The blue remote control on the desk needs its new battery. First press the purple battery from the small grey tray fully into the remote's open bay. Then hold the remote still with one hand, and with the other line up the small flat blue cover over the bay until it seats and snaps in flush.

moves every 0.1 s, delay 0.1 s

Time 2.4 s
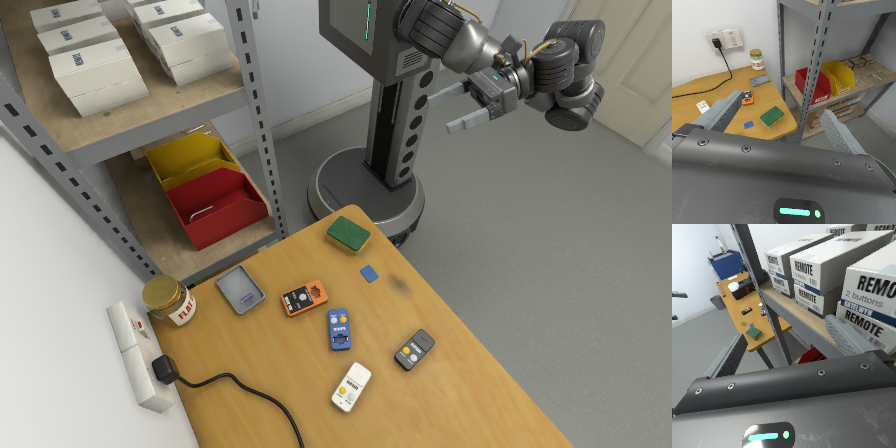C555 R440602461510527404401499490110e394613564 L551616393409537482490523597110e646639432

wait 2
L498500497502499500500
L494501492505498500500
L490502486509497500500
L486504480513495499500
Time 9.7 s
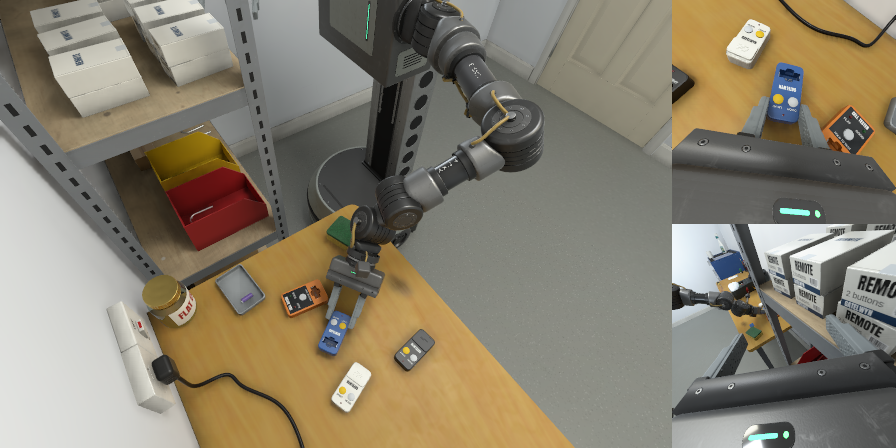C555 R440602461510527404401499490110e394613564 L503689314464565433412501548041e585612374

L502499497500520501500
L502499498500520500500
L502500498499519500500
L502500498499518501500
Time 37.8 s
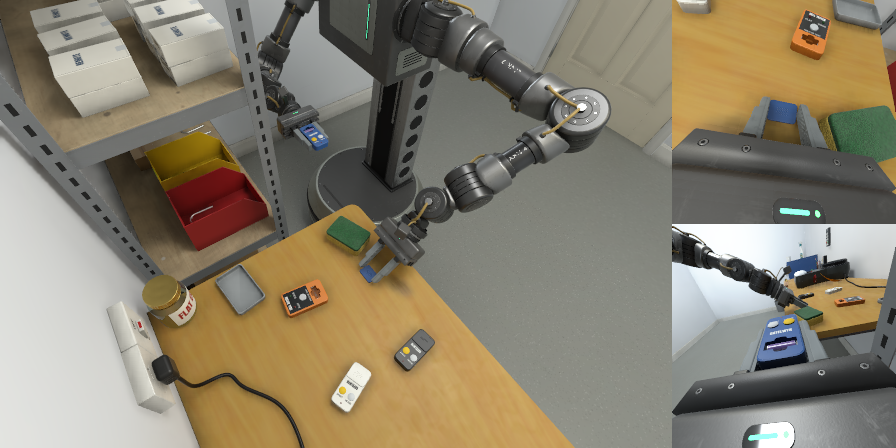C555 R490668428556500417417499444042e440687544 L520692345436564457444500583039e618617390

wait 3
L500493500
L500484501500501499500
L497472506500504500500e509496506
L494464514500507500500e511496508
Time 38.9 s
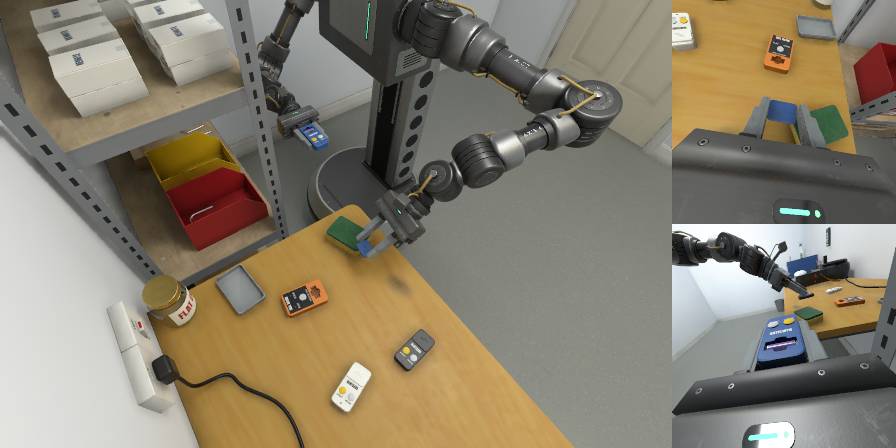C555 R490668428556500417417499444042e439687544 L515670357428564473466501594039e624616394

L488488533500519500500
L488490532500520500500
L488491532501520500500
L489492533501519500500
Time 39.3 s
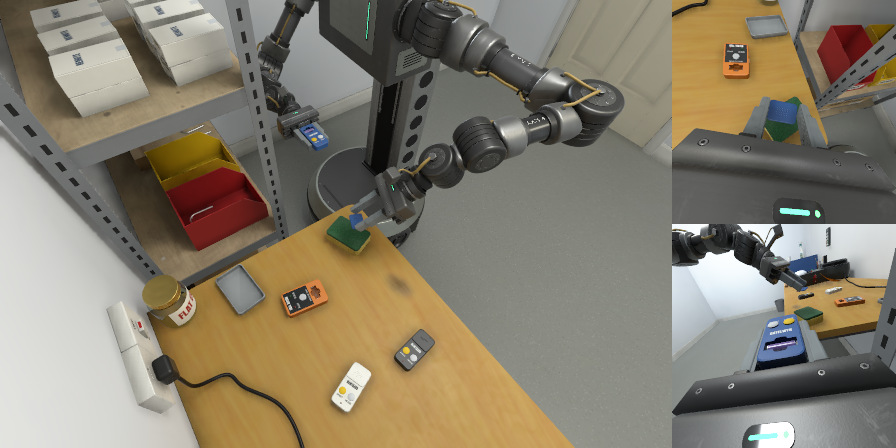C555 R490668428556500417417499444042e440687544 L511666369424564492490501600039e623615393

L490491532500519500500
L490491532500519500500
L490491532500519500500
L490491532500519500500
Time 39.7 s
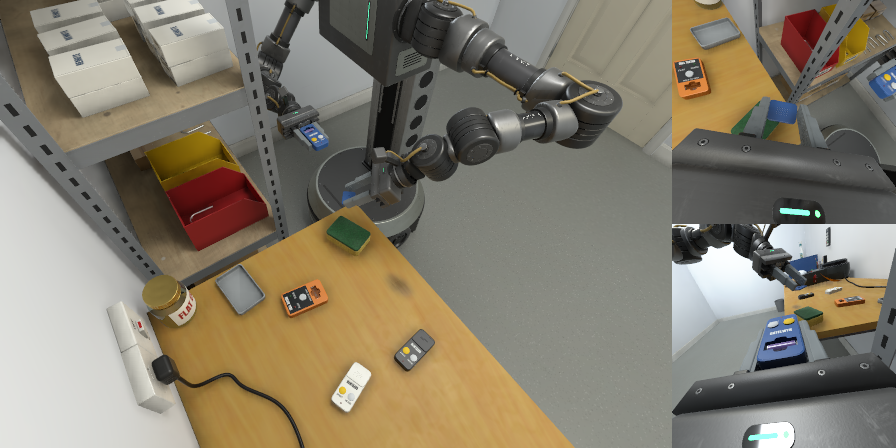C555 R490668428556500417417499444042e440687544 L506662385425565516522500598039e619613390

L491491532500519500500
L491491532501519500500
L491491532501519500500
L492492531500519500500
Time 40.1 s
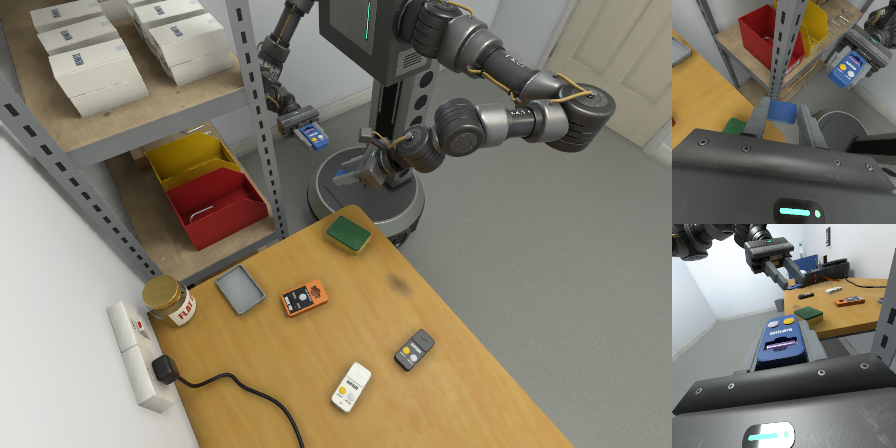C555 R490668428556500417417499444042e440687544 L502658397432565534545500589039e611612385

L492491531500519500500
L492491532500519500500
L491492532500519500500
L491494532500518500500e471491487
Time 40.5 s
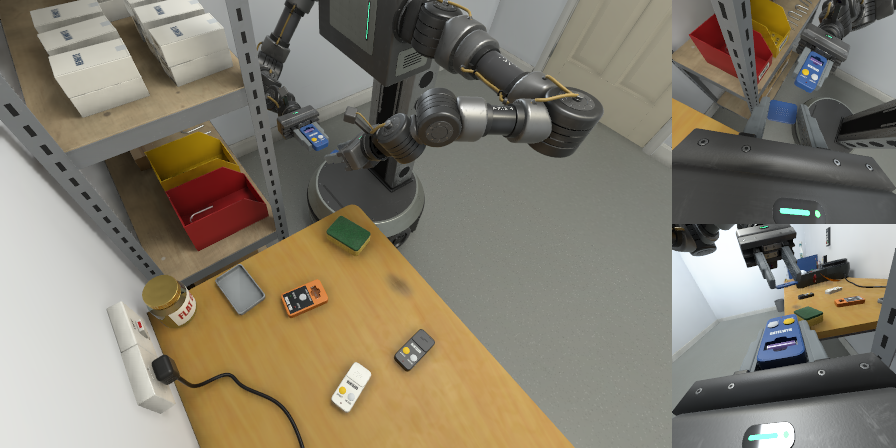C555 R490668428556500417417499444042e440687544 L498654412446565554571500571039e600609379

L488499532501515500500e469491488
L486504530501511500500e469494490
L488507523500507500500e476496492
L491506515500504500500
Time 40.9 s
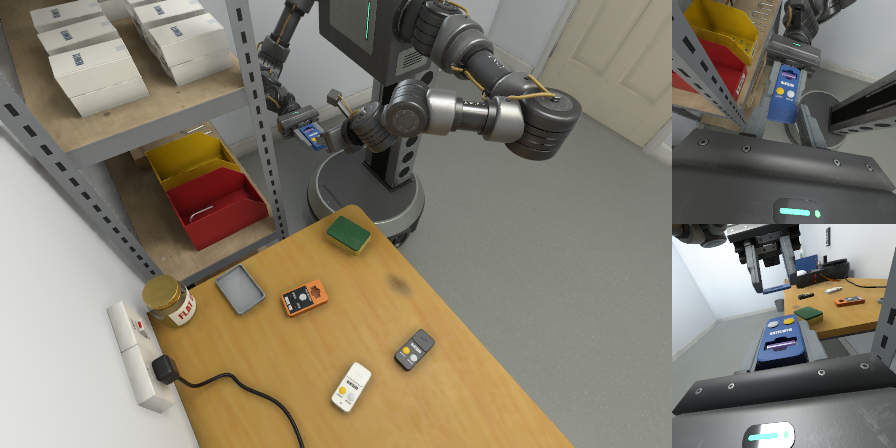C555 R490668428556500417417499444042e440687544 L493656424457565563582500557039e588606374

L496503507
L499501503
hold
hold
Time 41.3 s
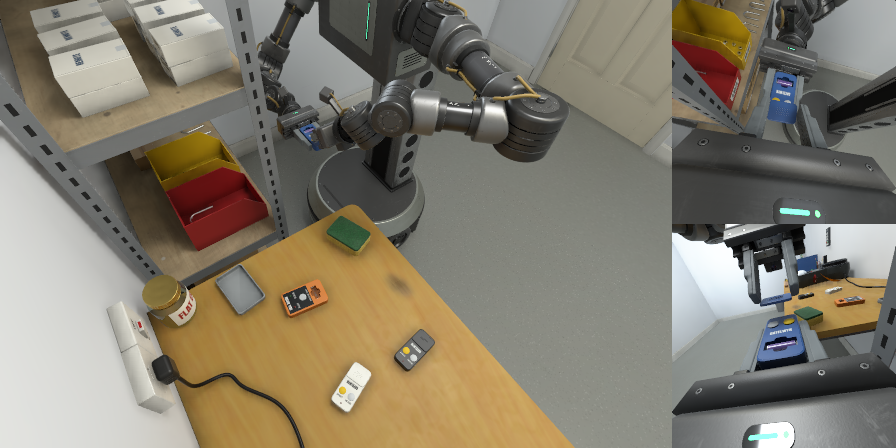C555 R490668428556500417417499444042e439687544 L492657426457565563583500556039e586606374

L496501505500500501500
L492502512
L487504519500501501500
L483505524
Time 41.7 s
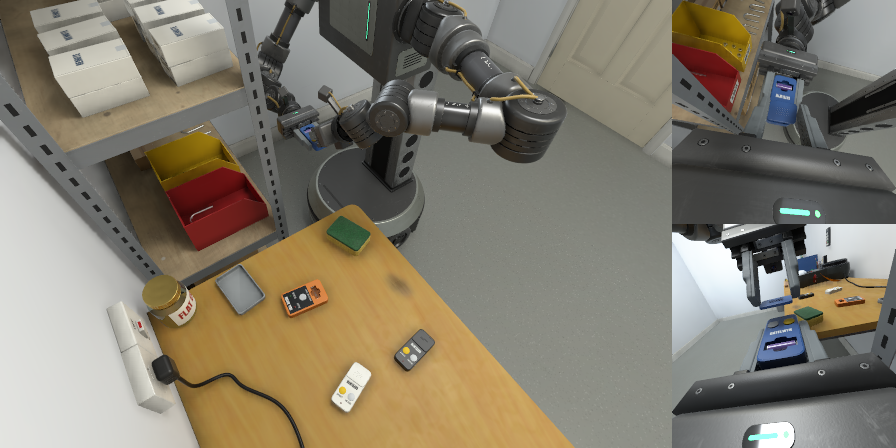C555 R490668428556500417417499444042e439687544 L490657429457564564583500556039e581606373

L484505524
L487504520500500501500
L493507512
L497509505
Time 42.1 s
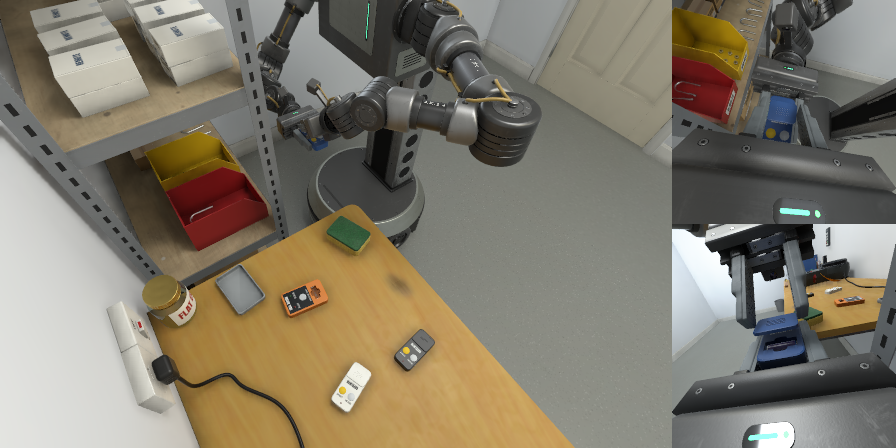C555 R490668428556500417417499444042e439687544 L483660439457564564584501555039e572607371

L500509501
L500508499
L500508500
L501509500
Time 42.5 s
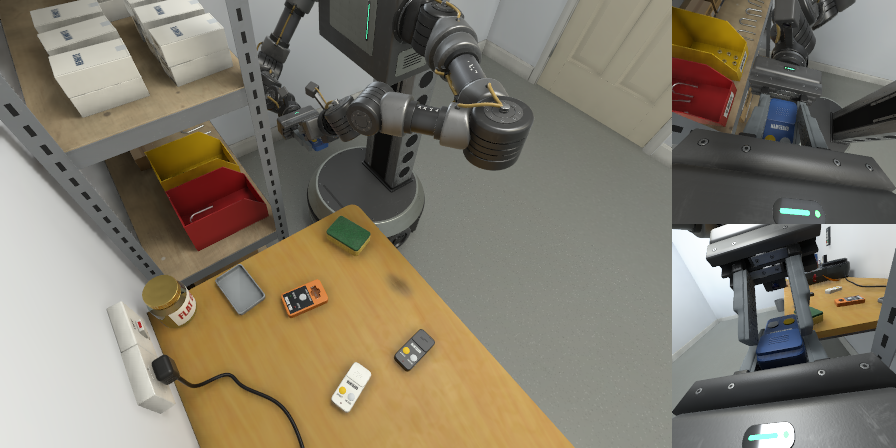C555 R490669428556500417417499444042e440688544 L483663439457563564584502555039e571609371

L501510500
L501512500
hold
L501509499
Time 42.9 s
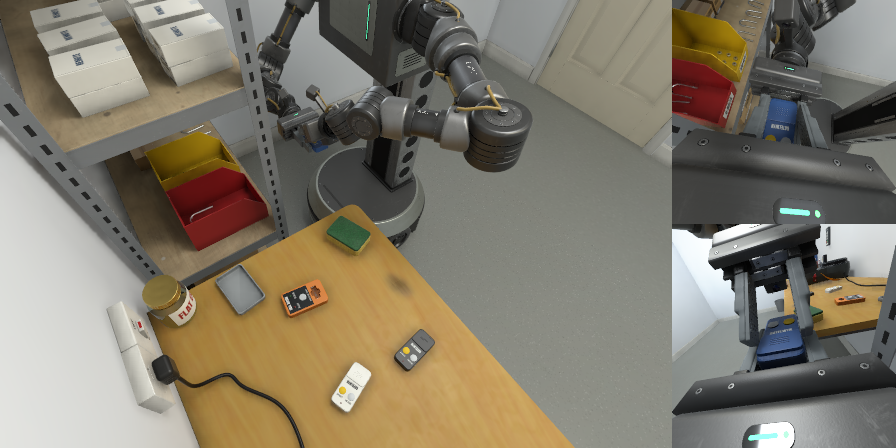C555 R490670428556500417417499444042e440688545 L483664439456562565584502555039e572610371

R500493500500500500500 L501504499
L501499500
L501495500
L501494500
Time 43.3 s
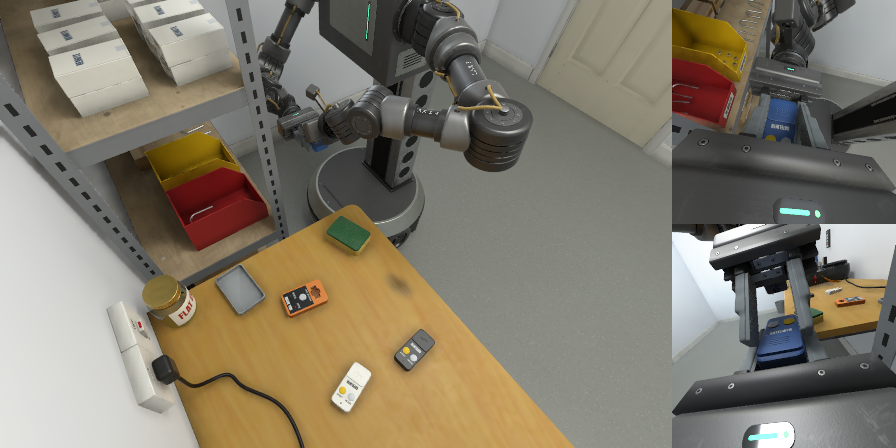C555 R490668428556499417417499444042e440688544 L483663439456563564584502555039e572609371

L501496500
hold
hold
L500499500500500500515
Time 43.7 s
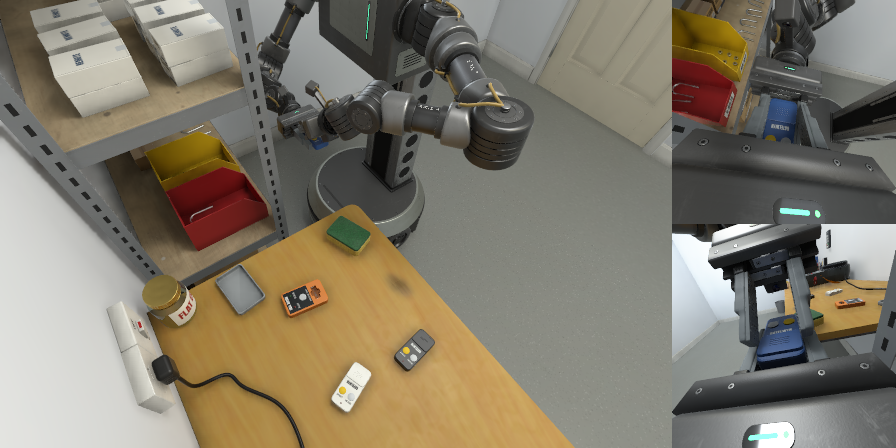C555 R490667428556499417417499444042e440687544 L483662439457564564583502555039e572608371

hold
hold
hold
L503499497
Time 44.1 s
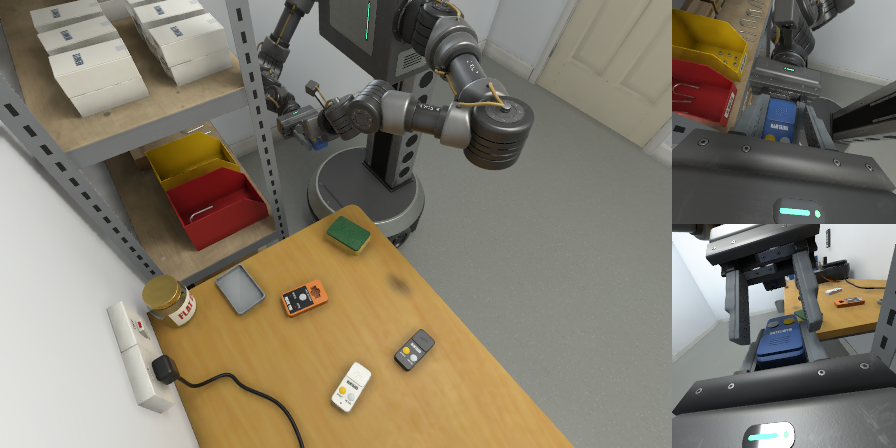C555 R490668428556499417417499444042e440687544 L483661439457564564583502555054e572608371

L506498491
L510498484
R501500500 L515499477
L517502475e526499505
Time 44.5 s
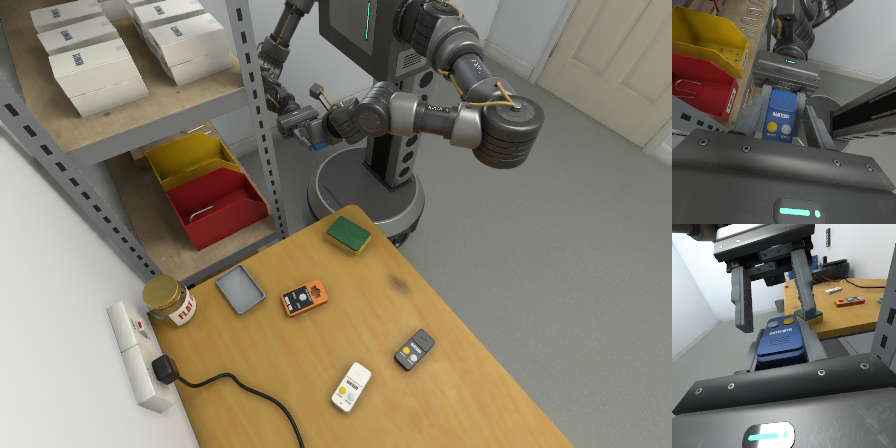C555 R490668428556500417417499444042e440687544 L488661431457563564583502555054e579609372

L515505477500500499500e520499504
L510509485e511501503
L504512495
L500510499
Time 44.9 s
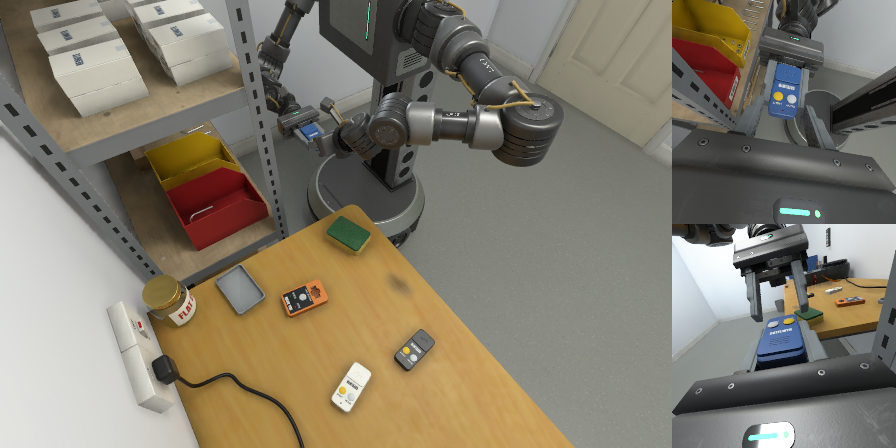C555 R490668428556500417417499444042e440687544 L492664426457564564583501555054e585609374

hold
hold
L500499501499500500460
L500500501499500500460
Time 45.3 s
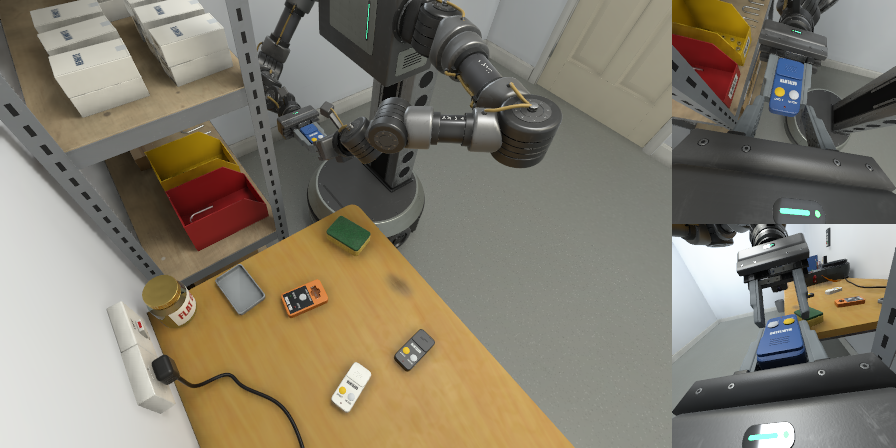C555 R490668428556500417417499444042e440687544 L492665426457564564583501555054e584609373

L500500500500500500460
L500500500500500500460
L500500500500500500490
L500500500500500500490
L500499500500500500490
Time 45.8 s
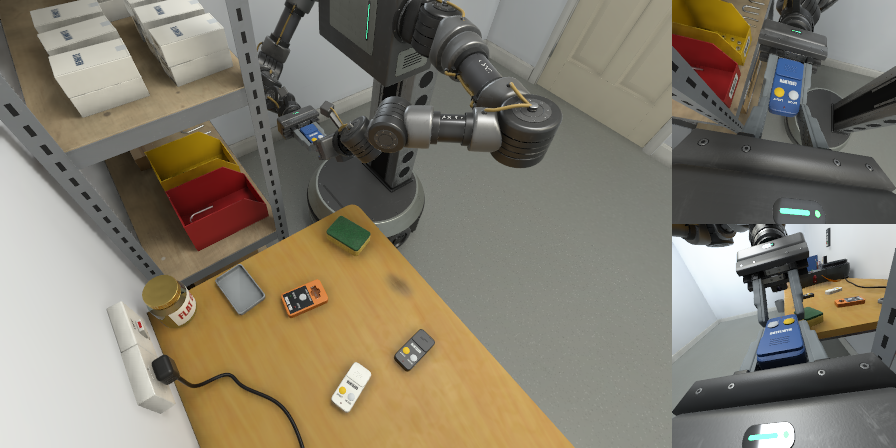C555 R490668428555500417417499445042e440687544 L492665426457564564583501555041e584609373

hold
hold
L500500500
hold
hold
hold
R500500500500500500524
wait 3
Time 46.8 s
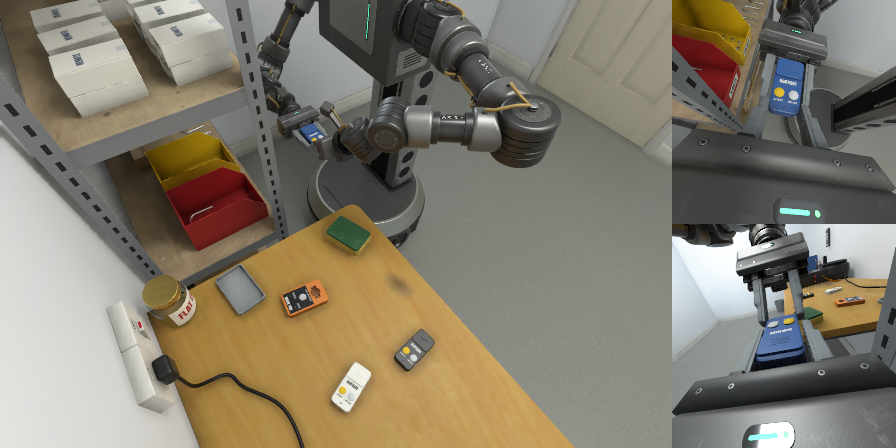C555 R490668428555500417417499445064e440687544 L492665426457564564583501555041e584609373

hold
hold
L502499497
L506497490500499500500
L512494481500497500500
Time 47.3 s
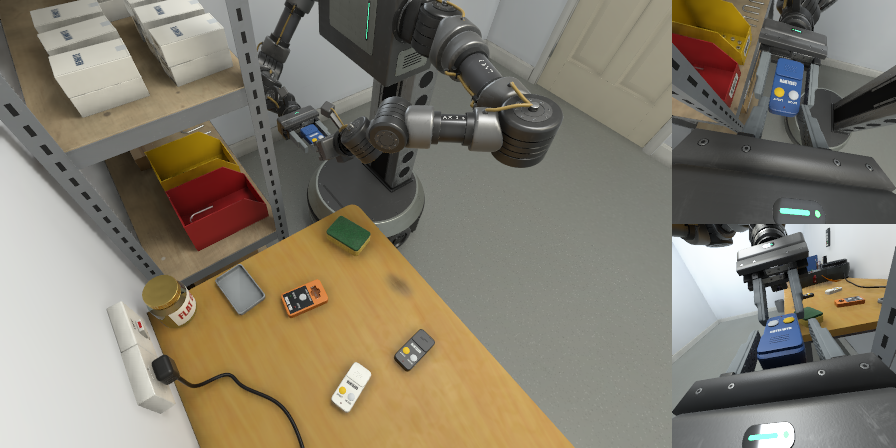C555 R490668428555500417417499445066e440687544 L493665424457564563583501556041e586609374

L517492472501496500500
L520493463501494500500
L519494454500490500500
L514496452500486499500
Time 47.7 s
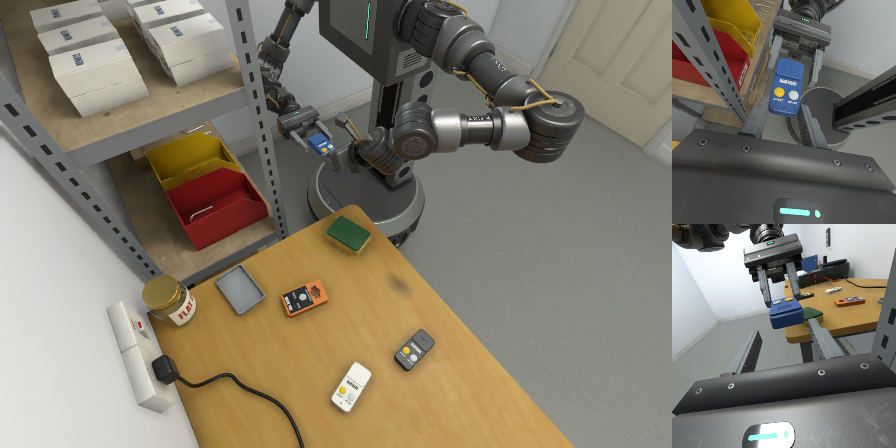C555 R490668428556500417417499444066e440687544 L501662408450564559577501564041e599610378

L507500453500484499500
L502503456500482500500
L499504458499481500500
L499505459499481500500
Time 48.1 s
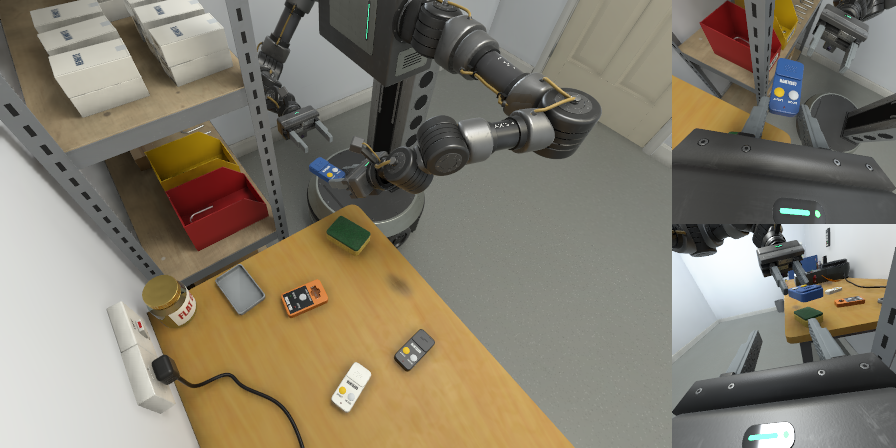C555 R490668428555500417417499445066e440687544 L502663389437564545558500581041e606611382

L500505459500481500500
L500505459500481500500
L499504459500481500500
L500505459500481500500
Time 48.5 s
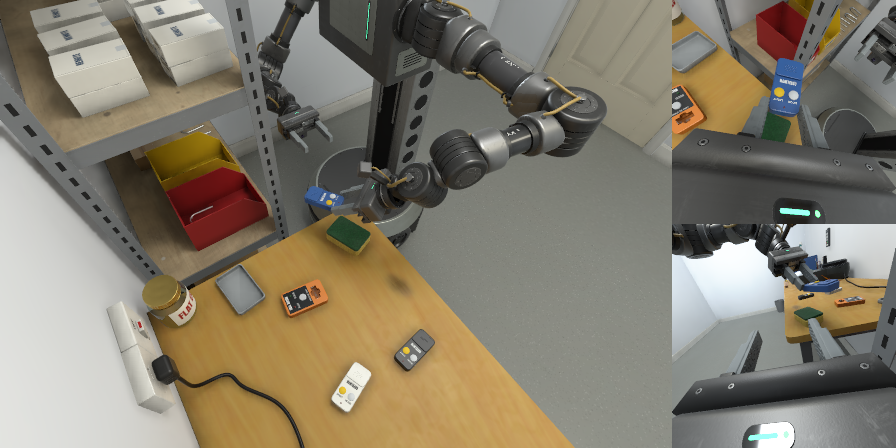C555 R490668428555500417417499445066e440687544 L502665369427564523530500595041e609612384

L500505459500481500500
L501504459499481500500
L501504459499481500500
L501504459500481500500
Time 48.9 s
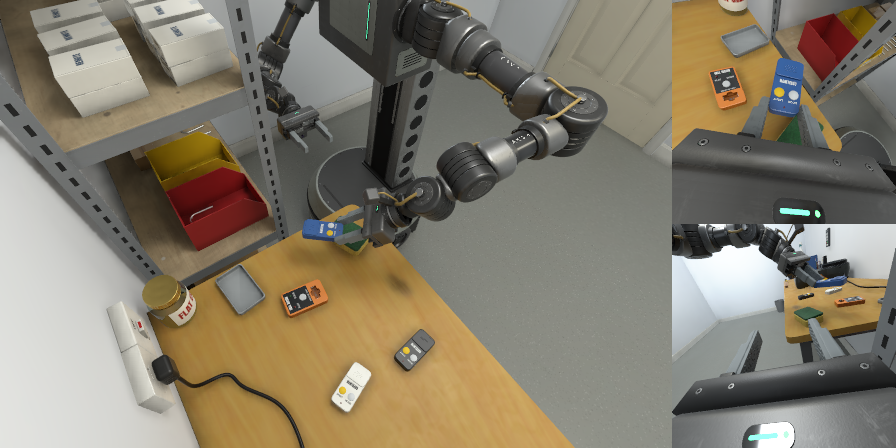C555 R490668428555500417417499445066e440687544 L503667351423564502502500600041e610612384

L501505459500481500500
L501505459500481500500
L502505459500481500500
L503510458500481500500
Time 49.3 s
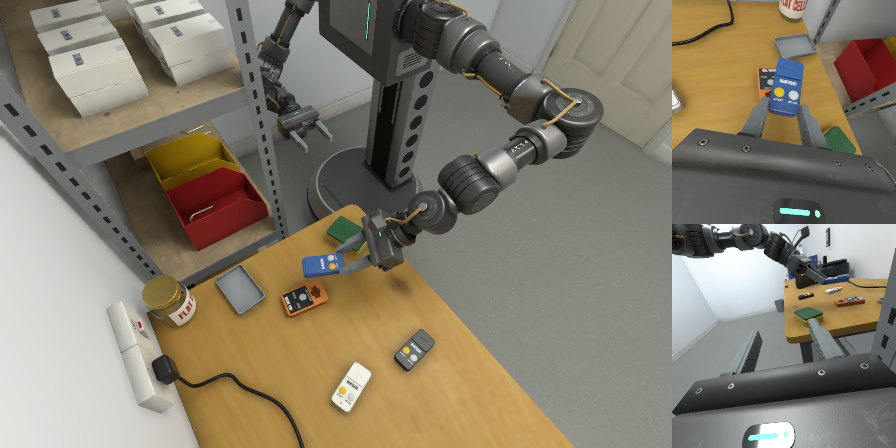C555 R490668428555500417417499445066e440687544 L503669335425564483478499597041e607612382

L504518458499481500500
L505526459499482500500
Re500500501 L505532462500484500500e481502491
L504533472500488500500
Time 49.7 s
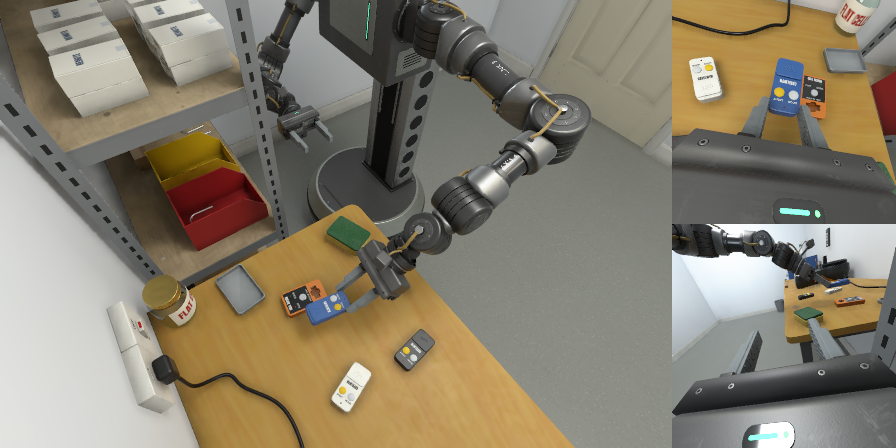C555 R490668428555500417417499445066e440687544 L506681316433564463451499587041e600614379

L502529484499494500500
L502525496
R500499501 L501517500
L500510501
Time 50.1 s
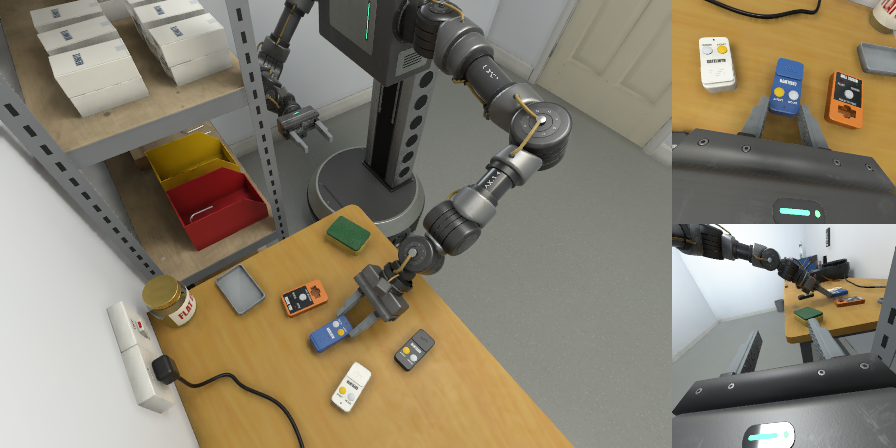C555 R490668428555500417417499445066e440687544 L506691313434564460448500586041e595616377

L499503501500500500500
hold
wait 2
L500500500500500500515
hold
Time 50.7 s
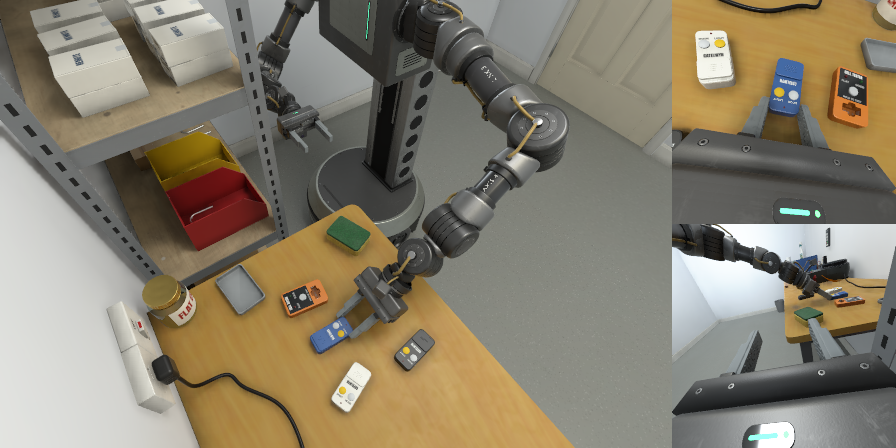C555 R490668428555500417417499445066e440687544 L506691313434564460448500586041e595616377

hold
L500500501
hold
hold
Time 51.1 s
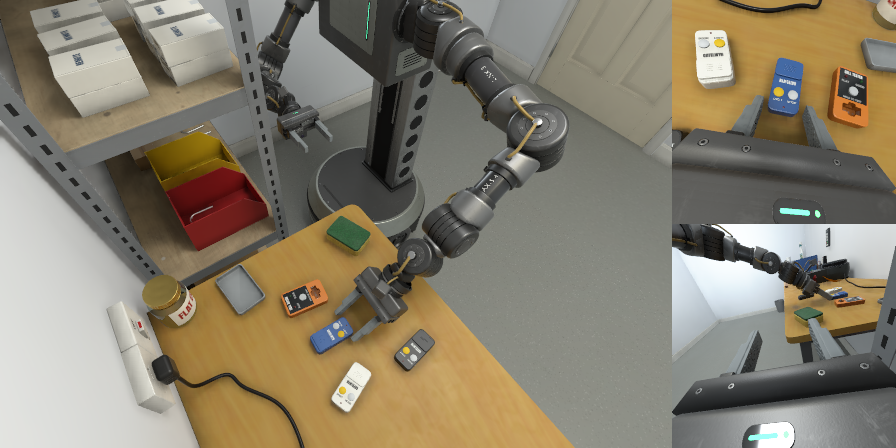C555 R490668428555500417417499445066e440687544 L506691313434564460448500586056e595616377

L500496500
L502490501
L505483503
L509476505
L514471508
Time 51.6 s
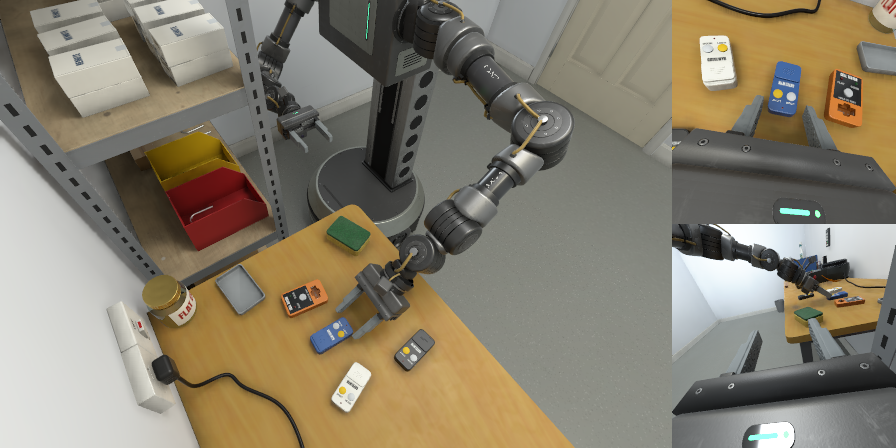C555 R490668428555500417417499445066e440687544 L508686314434564460448500586056e599615379

L518470512
L520472513
L518475511
L514480508
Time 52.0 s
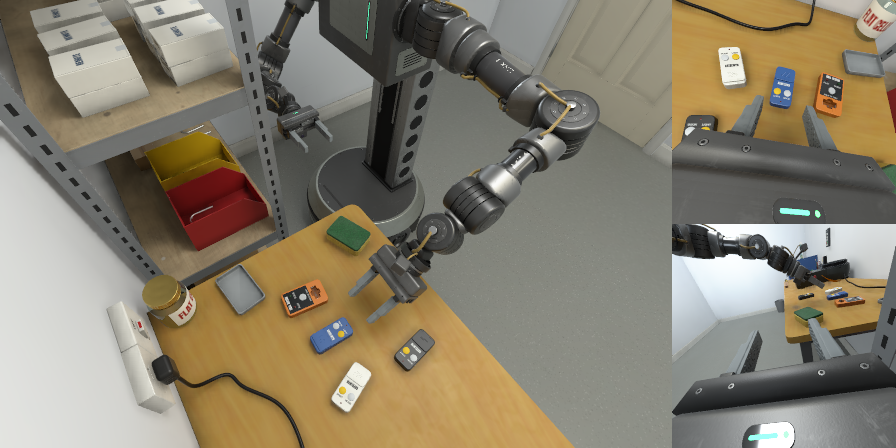C555 R490668428556500417417499444066e440687544 L516673319434564460448500585056e611613384

L509487506
L505492503
L502497501
hold
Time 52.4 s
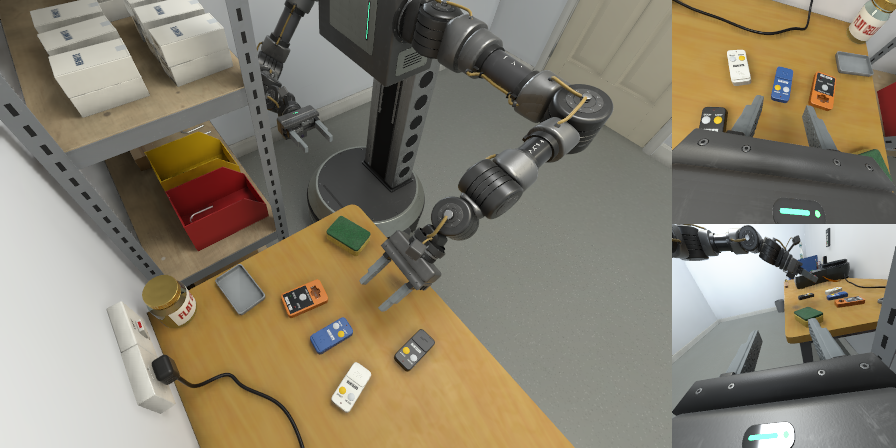C555 R490668428556500417417499445066e440687544 L519669321434564460448500586056e614613386

hold
hold
hold
hold
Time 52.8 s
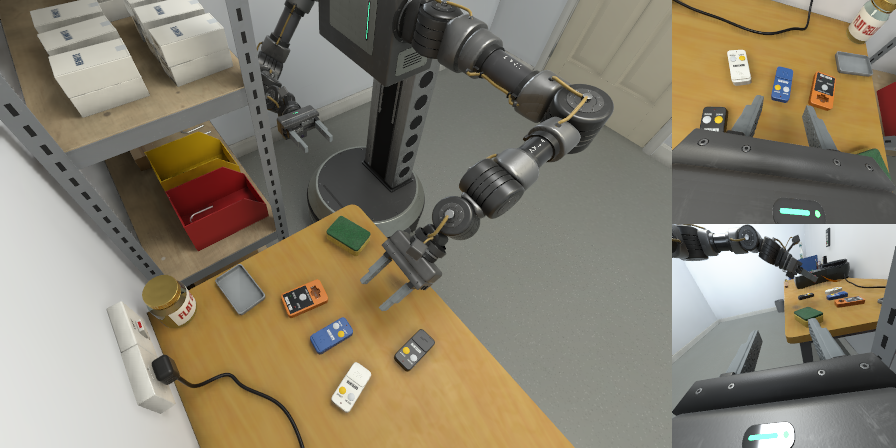C555 R490668428555500417417499445066e440687544 L519669321434564460448500586056e614613386

hold
hold
hold
hold
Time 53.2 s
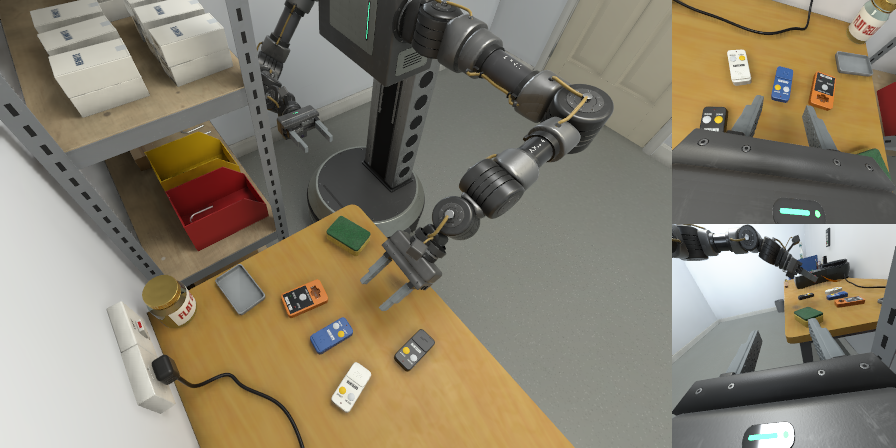C555 R490668428555500417417499445066e440687544 L519669321434564460448500586056e614613386

done
